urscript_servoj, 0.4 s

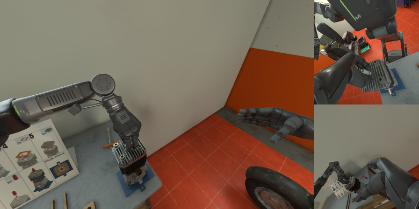R joints 25 127 -62 118 33 60 137, 281 -353 370, 1 98 -17, 100 -2 -6, 96, tips 15 -12 123, 21 106 124, 4 106 125, -13 107 122, -28 104 102. L joints 93 31 -87 97 129 -85 -77, 350 52 257, 0 0 -100, 79 61 0, 14, tips 16 -31 124, 24 -61 125, 5 -59 124, -10 -43 56, -22 -42 51. Torso joints 382. Base. Camera 78 -15 638, 79 -12 -61, -15 -99 0
servoj([0.4440, 2.2226, -1.0786, 2.0555, 0.5844, 1.0515, 2.3887]) # right
rq_move(0) # right
set_thumb([0.015, -0.012, 0.123]) # right
set_index([0.021, 0.106, 0.124]) # right
set_middle([0.004, 0.106, 0.125]) # right
set_ring([-0.013, 0.107, 0.122]) # right
set_little([-0.028, 0.104, 0.102]) # right
servoj([1.6203, 0.5380, -1.5145, 1.6920, 2.2502, -1.4857, -1.3362]) # left
rq_move(218) # left
set_thumb([0.016, -0.031, 0.124]) # left
set_index([0.024, -0.061, 0.125]) # left
set_middle([0.005, -0.059, 0.124]) # left
set_ring([-0.010, -0.043, 0.056]) # left
set_little([-0.022, -0.042, 0.051]) # left
set_torso([0.382])
set_base([0.000, 0.000, 0.0000])

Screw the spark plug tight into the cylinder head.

servoj([0.4446, 2.2218, -1.0799, 2.0574, 0.5844, 1.0501, 2.3865]) # right
servoj([1.7233, 0.2544, -1.6570, 1.5185, 2.2485, -1.9103, -2.1469]) # left
rq_move(255) # left
set_thumb([0.017, -0.049, 0.118]) # left
set_index([0.022, -0.051, 0.122]) # left
set_middle([0.005, -0.053, 0.122]) # left
set_torso([0.383])
set_base([0.000, 0.000, 0.0001])
